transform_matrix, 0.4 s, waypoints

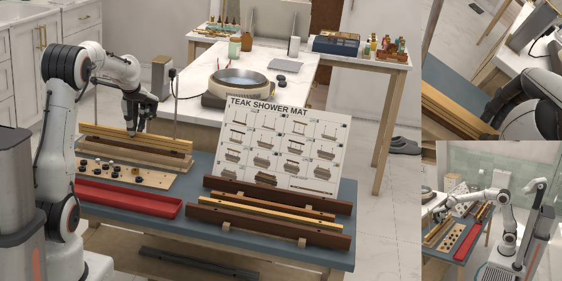R 699 63 111, -1 -2 -100, 100 1 -1, 14, tips 22 48 176, 34 84 178, 9 84 178, -14 61 80, -31 59 72. Base. Camera -881 -625 856, 88 23 -41, 28 -96 7
matrix: -0.014 1.000 -0.013 0.699 1.000 0.014 -0.019 0.063 -0.019 -0.013 -1.000 0.111; gripper: 0.014; thumb: 0.022 0.048 0.176; index: 0.034 0.084 0.178; middle: 0.009 0.084 0.178; ring: -0.014 0.061 0.080; little: -0.031 0.059 0.072
base: 0.000 0.000 0.000

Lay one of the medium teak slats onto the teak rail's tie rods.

matrix: -0.013 1.000 -0.011 0.699 1.000 0.013 -0.017 0.063 -0.017 -0.011 -1.000 0.111; gripper: 0.023; thumb: 0.021 0.042 0.176; index: 0.034 0.090 0.178; middle: 0.009 0.090 0.178; ring: -0.014 0.060 0.082; little: -0.030 0.058 0.074
